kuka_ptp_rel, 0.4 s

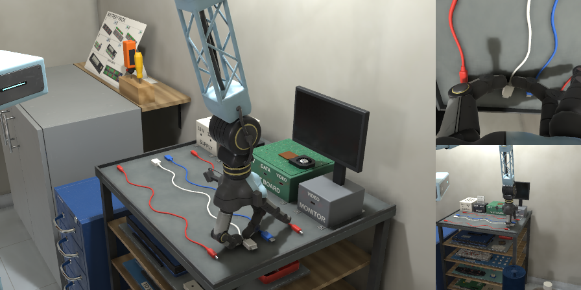R joints -28 62 10 104 -31 11 -10, 566 384 7, 4 8 -100, 30 95 9, 8, tips 0 -15 158, 30 124 157, 0 16 160, -30 121 161. Torso joints 679. Base. Camera 1010 -476 676, -46 79 -41, 86 51 0

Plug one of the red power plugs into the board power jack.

PTP_REL {A1 -1.81, A2 -0.88, A3 -3.77, A4 4.37, A5 3.47, A6 -5.01, A7 5.72}
GRIP(2.3)
SET_thumb({thumb_x 0.0, thumb_y 2.7, thumb_z -0.1})
